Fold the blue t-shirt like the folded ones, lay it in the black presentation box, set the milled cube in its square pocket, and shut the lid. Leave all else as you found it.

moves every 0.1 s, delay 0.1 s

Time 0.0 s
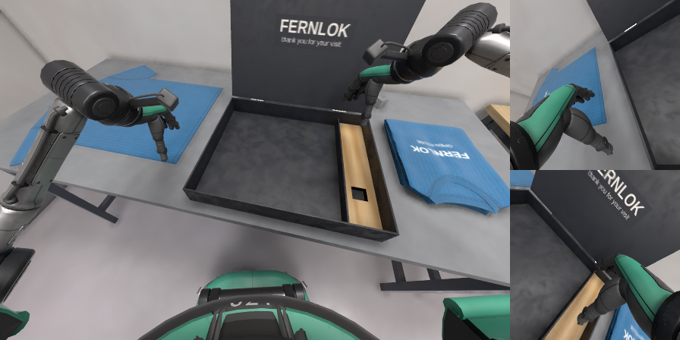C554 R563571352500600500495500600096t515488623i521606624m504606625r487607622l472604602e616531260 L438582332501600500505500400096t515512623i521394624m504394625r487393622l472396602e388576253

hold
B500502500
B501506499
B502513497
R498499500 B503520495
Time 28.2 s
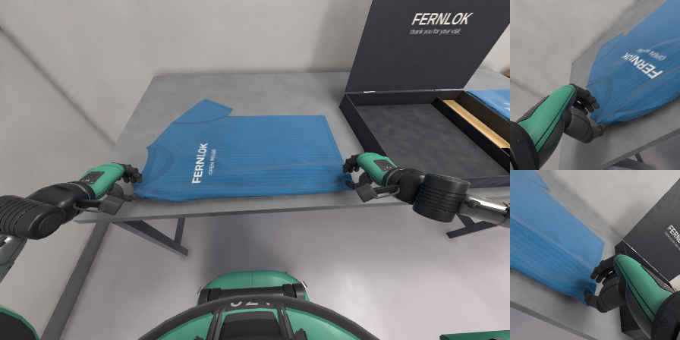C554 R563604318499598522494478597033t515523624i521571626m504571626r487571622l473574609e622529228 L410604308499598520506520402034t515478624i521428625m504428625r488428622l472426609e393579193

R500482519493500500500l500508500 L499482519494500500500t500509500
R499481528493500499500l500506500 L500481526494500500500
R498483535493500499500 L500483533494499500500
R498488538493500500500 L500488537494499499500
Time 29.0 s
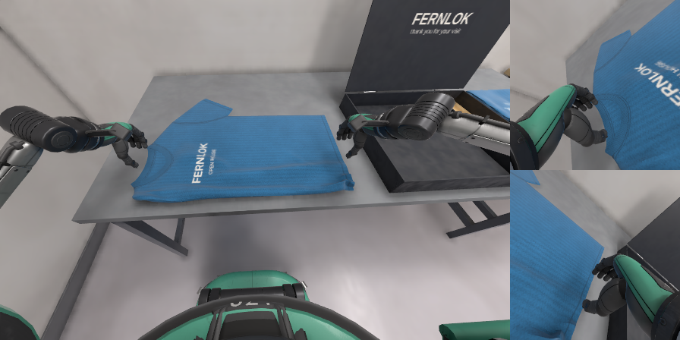C554 R563595342500600505493495600055t515512624i521582626m504582626r487583622l472585609e620535249 L410595333499600505506505400055t515488624i521418625m504418625r488418622l472416609e378573230

R498501543498500500500 L502502548500500500500
R498501541 L503503546499500500500
R498503537499500500500 L503503542
R499503532 L503504536500500499500
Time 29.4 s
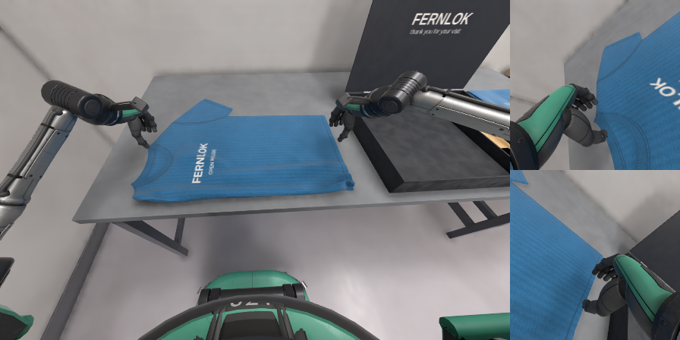C554 R561596360500600502493498600055t515512624i521582626m504582626r487583622l472585609e614538264 L411596352499600501507502400055t515488624i521418625m504418625r488418622l472416609e385575249

R499503526500500500500 L502504529
R500505521500501499500 L501505523
R500507517 L501508519
R500509515 L501510517
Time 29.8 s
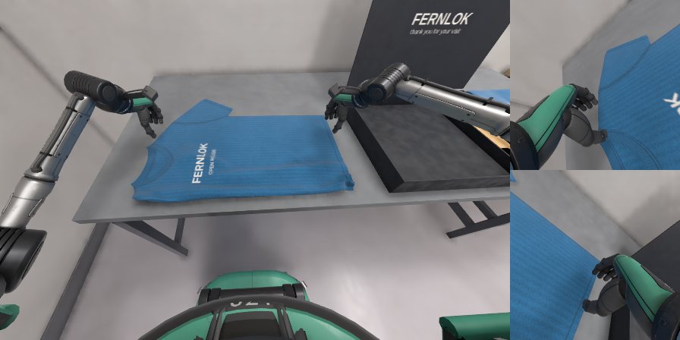C554 R561598371500600501494499600055t515512624i521582626m504582626r487583622l472585609e608540273 L411597364500600501506501400055t515488624i521418625m504418625r488418622l472416609e391574260

R500511513 L501512515
R500512511 L500512512
R500511509 L500512509
R500511507 L500511507500500500500
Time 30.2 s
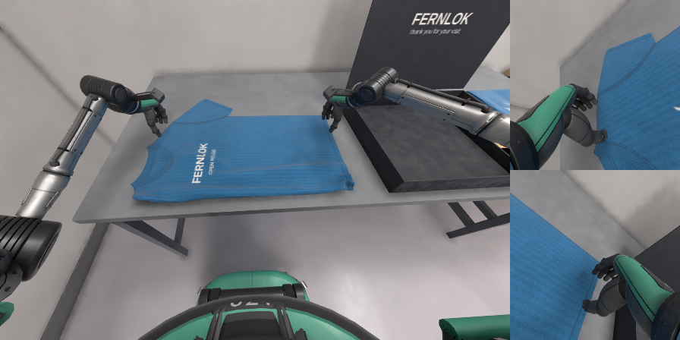C554 R561602376501600501494499600055t515512624i521582626m504582626r487583622l472585609e604542277 L412602370500600501506502400055t515488624i521418625m504418625r488418622l472416609e395575264

R501510504 L500510505
R500509503e497500503 L500509504
R500505502
hold
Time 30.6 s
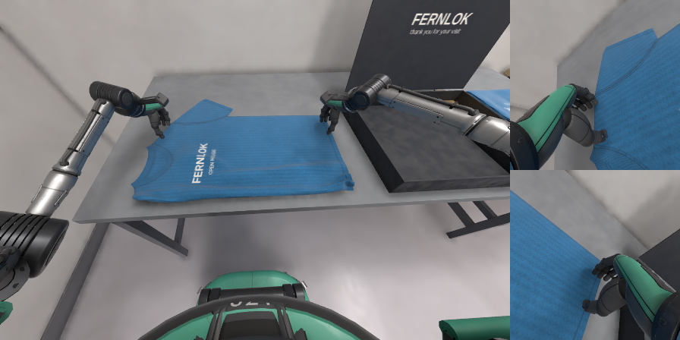C554 R561607378501600501494499600055t515512624i521582626m504582626r487583622l472585609e602544279 L412607372500600501506501400055t515488624i521418625m504418625r488418622l472416609e397575265

hold
hold
R500502501 L501502500
R500504502 L502504499
R500506502500499501500 L504506498
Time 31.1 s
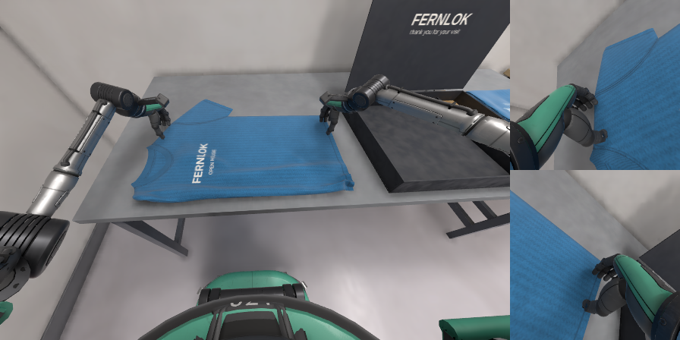C554 R561607378501600501494499600055t515512624i521582626m504582626r487583622l472585609e602544279 L412607372500600501506502400055t515488624i521418625m504418625r488418622l472416609e397575265

R501506502 L504506498501500500500
R500506502 L504506499
R500504502500500500500 L503505499
R500502501 L502503499
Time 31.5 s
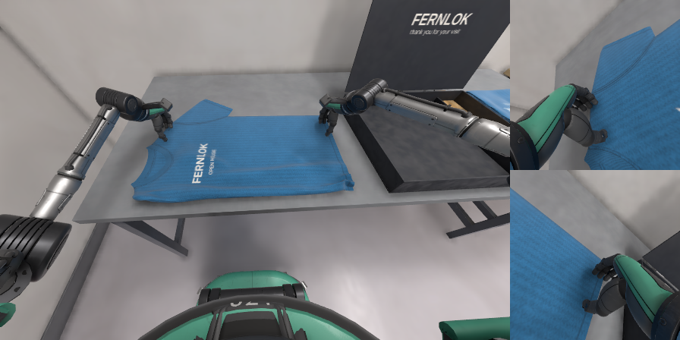C554 R561610379500600501493499600055t515512624i521582626m504582626r487583622l472585609e601545280 L413610372500600502506502400055t515488624i521418625m504418625r488418622l472416609e397577264

hold
hold
hold
R500501500 L500500500
R500502500 L500502500
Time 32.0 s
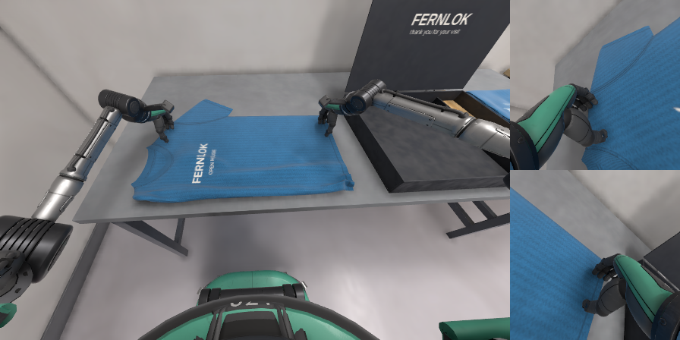C554 R561610379500600501493499600055t515512624i521582626m504582626r487583622l472585609e600545280 L414611371500600502506502400055t515488624i521418625m504418625r488418622l472416609e397577264

R500503500 L500503500
R500503500 L500503500
R500503499 L500503500
R500503499 L500503500
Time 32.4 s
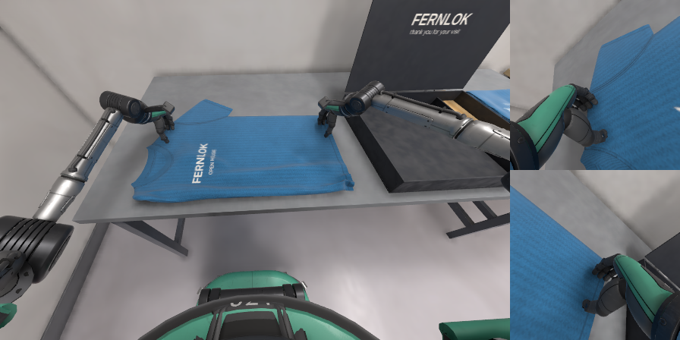C554 R561612380500600501493499600055t515512624i521582626m504582626r487583622l472585609e600545280 L414612372500600502506502400055t515488624i521418625m504418625r488418622l472416609e398577264

R500504500 L500504500
R500504500
R500504500 L500504500
hold
Rm500500499 Lt500500501m501500500
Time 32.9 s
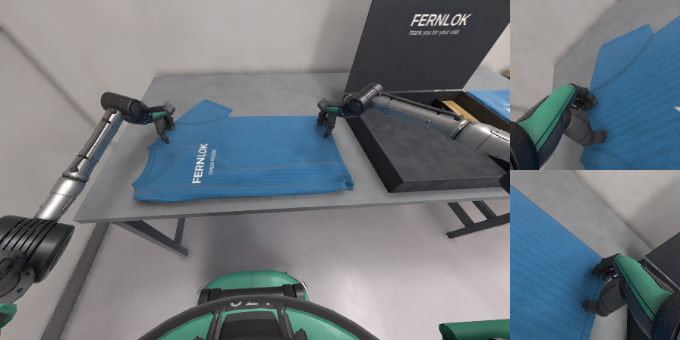C554 R561612380500600501493499600055t515512624i521582626m504582626r487583622l472585609e600546281 L414612372500600502506502400055t515488624i521418625m504418625r488418622l472416609e398578264

hold
Lm501499500
R500504500
Rm500500501
Rt500501500r500495500l500495500 Lt500496500i500504500m499504500r500504500l500504500
Rt500508500i500496500m500498500r500494500 Lt501493499m499502500r500506500l500506500
Rt501516498i500492499m500496499l500495500 Lt501485498i500508499m500504499
Rt501522497i500489499m500494499 Lt502478496i499511499m500506499r500505500l500504500
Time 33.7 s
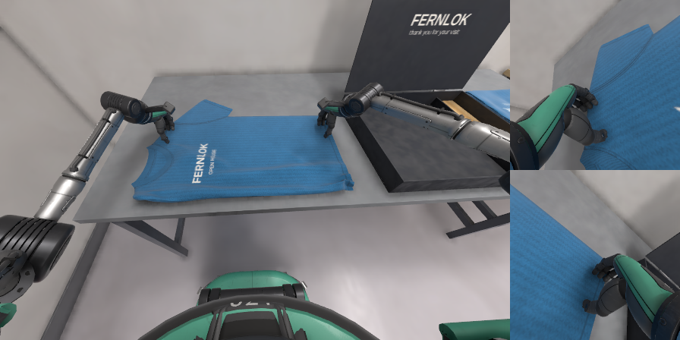C554 R561612380500600501493499600054t515512624i521582626m504582625r487579622l472581609e600546281 L414612372500600502506502400051t515487625i521421625m504420625r488421622l472420609e398577265

Rt502520497i500489499m500494500r500497500l500496500 Lt502481497i499510499m500507499r500505500l500504500
Rt501514497i500490499m500493500r500495500l500495500 Lt501486497i500509499m500507499r500506500l500506500
R501504500t501509498i500491499m500493500r500493500l500493500 Lt500491498i500508499m500507500r500507500l500507500
Rt500507498i500491498m500493499r500493500l500493500 Lt500493499i500508499m500507500r500507500l500507500
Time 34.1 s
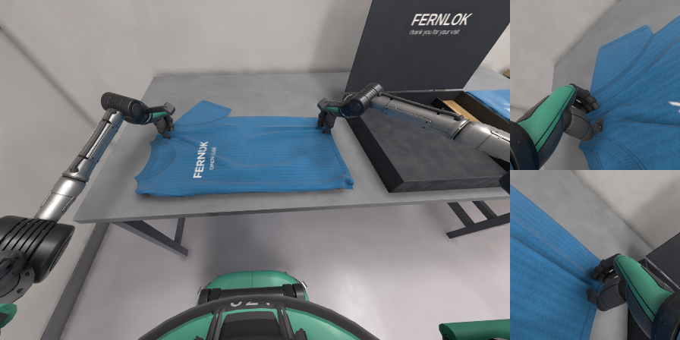C554 R561612380500600501493499600022t517535621i521570625m504574624r488575622l472576609e600546280 L414612372500600502506502400021t517466621i521432624m504427624r488427622l472425609e398578264

Rt500505499m500495500r500494500l500494500 Ll500505500
Rt499500501i500497500r500495500l500495500 L500503500t500500501i500503500m500503500r500505500l500505500
Rt499496502i500500501r500496500 L500504500t499504502i500501501m500502501r500505500l500505500
R500504500t499494502i500501501m500500501r500497500l500497500 Lt499506502i500499501m500501501
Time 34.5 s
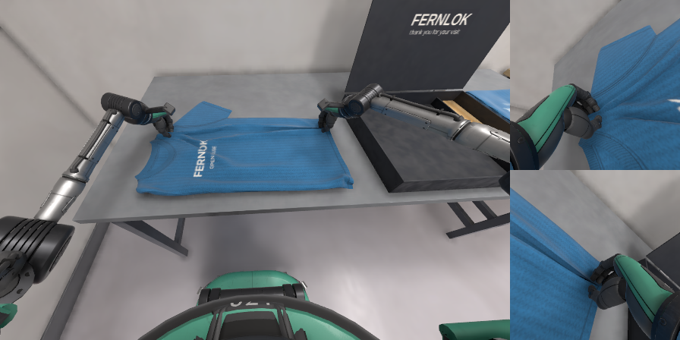C554 R561613380500600501493499600010t517540620i521563623m504566623r488567622l472568609e600546280 L414612372500600503506503400010t517461621i521438623m504434624r488434622l472433609e398578264

Rt499494502r500497500l500497500 Lt499506502r500503500l500503500
Rt499494502i500502501 Lm500501501r500503500l500502500
Rt500499501i500500501m500500501 Lt499504502i500499501r500502500
L500505499t499505501i500498501m500500501r500498500l500498500
Rt500506499i500496499m500498500r500499500l500499500 Lt499504501i500497501r500499499l500499500
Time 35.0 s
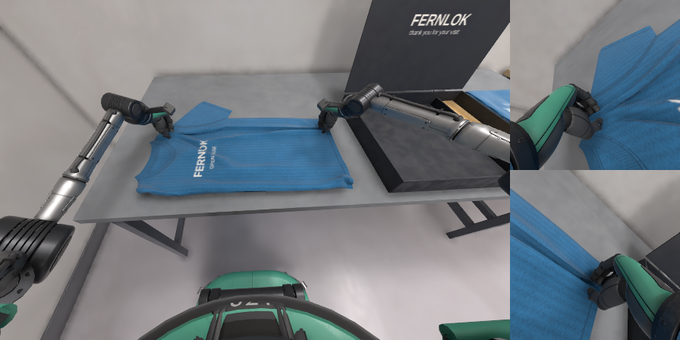C554 R561613380500600502493498600014t516536622i521563624m504566624r488563622l472564609e600546281 L414612372500600503506503400013t516465623i521438624m504436625r488440622l472438609e398578264

Rt501512496i500493498m500496499r500498500 Lt500496500i500501500m500502500r500501499l500501500
Rt501512496i500493498m500495499l500498500 L500505500t501488497i500505499m500504499
Ri500494499r500498500 Lt502484495i500508498m500505499
Ri500494499l500498500 Lt502486495i500508498m500505499r500502500l501502500
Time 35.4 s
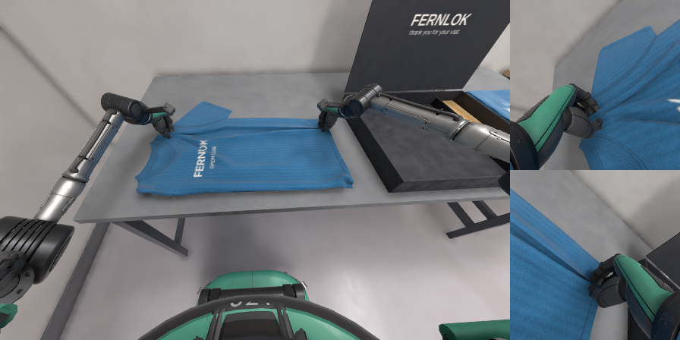C554 R561613380500600502493498600003t516543620i521560624m504562623r488561622l472563609e600546281 L414612372500600503506503400010t515463623i521439625m504438625r488440621l472438609e398578264

R501504499t501507498m500498500r500498500 Lm500504499
Ri499494498m500498500l501498500 Li500506498r500502500l500502500
Rt501508498i499493498m500497500r500498500 Lt501490496i500507498m500504499r500502500l500502500
Rr500498500l500498500
Rt501508497i500492498m500497499 Lt501489496
Rt501509497m500496499r500498500l500498500 Li499507498r500501500
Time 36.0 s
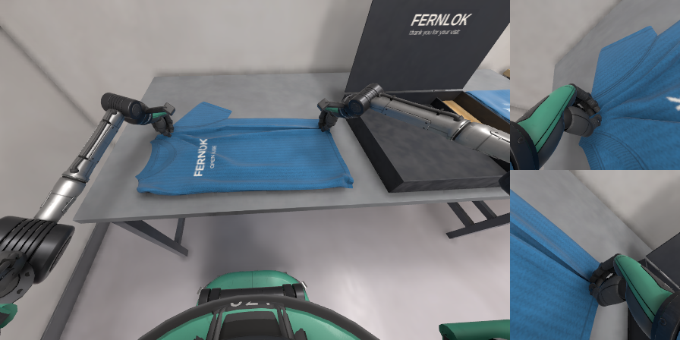C554 R561612380500600502493498600001t516544621i521559624m504560624r488557622l472559609e600546281 L414612372500600503506503400002t516458621i521441624m504441624r488443621l473441609e398578264

Lm500504499l500501500
Rt501509496i500491497 Li499508498r500502500
Rt501510496m500496499r500499500l500499500 Lt501488496
Li500508497m501504498l500501500
Ri499491497 Li500509497m501505498r500502500
R500504500t501514494i499489496m500495498r500499500l500499500 L500504499t502483493i500511496m500506498l500501500
R500501499t501515493i499488496 L500501499t502482492
R501498499 L500498499i499512496m500507498l500501500
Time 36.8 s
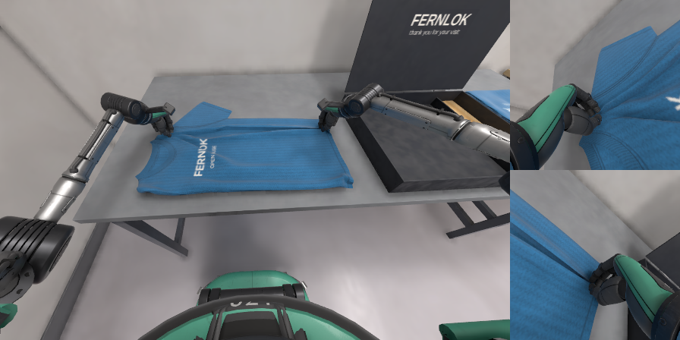C554 R561612380500600501493499600000t516544621i521559625m504558624r488555622l472557609e600546281 L414612372500600503506503400001t516457622i521441625m504441625r487445622l472443609e398578264

R501494499t502515493m501495498 L500494498499500500500
R501490498i499488496 L500491497t502482492i499513495m501507497r500502500l500501500
R500487498t502516493m501494498r500499500l500499500 L500488497i500514495l500501500
R500487498 L500487497t502481491
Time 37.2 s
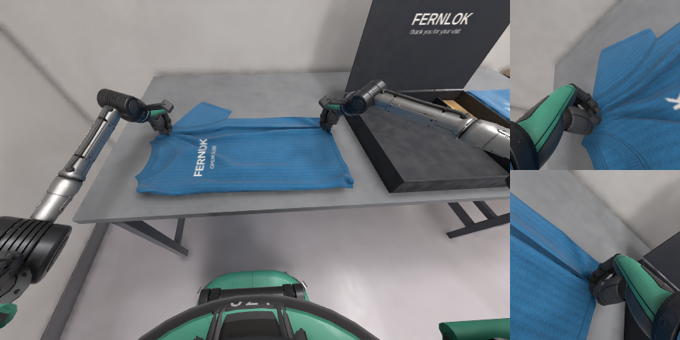C554 R561609379500600501493499600000t516544621i521558625m504558624r488555622l472556609e601545279 L414609371500600502506502400000t516457622i520441625m504442625r487446622l472444609e397577263

R500488498i499487495 L500488498499500500500m500507497l500501500
R500489498r500499500l500499500 L500490498
R501491499500501500500t502517492 L500491498
R500493499 L500493498r500501500
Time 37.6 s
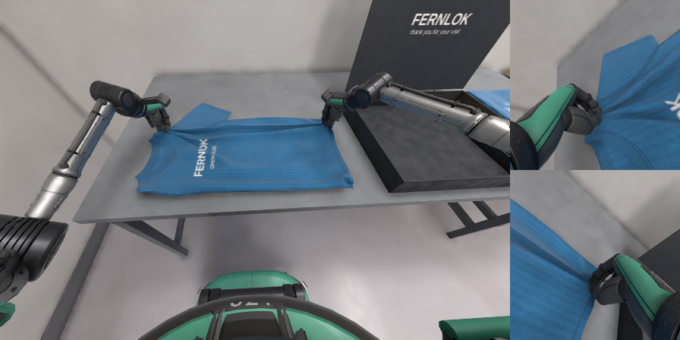C554 R561605378500600501493499600000t516544622i521558625m504558625r488553622l472555609e602544279 L414605370500600501506501400000t516457622i522442625m504442625r487447622l472445609e396576264

hold
R500499500
hold
hold
